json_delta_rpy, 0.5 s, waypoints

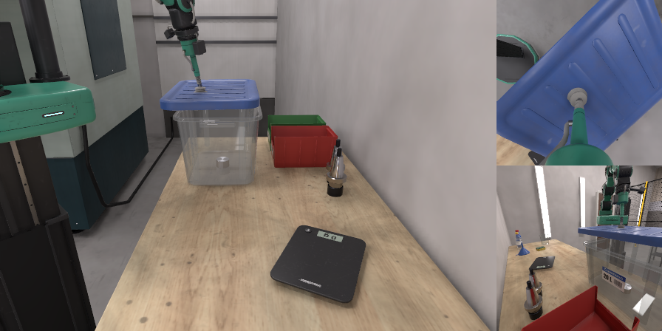R 34 578 297, -2 23 -97, -13 97 23, 0. Camera 876 -79 489, -64 66 -39, 72 69 0

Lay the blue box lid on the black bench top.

{"arm": {"position": {"x": 109.7, "y": -161.9, "z": 15.9}, "rotation": {"roll": -0.1, "pitch": -0.1, "yaw": 0.0}}}
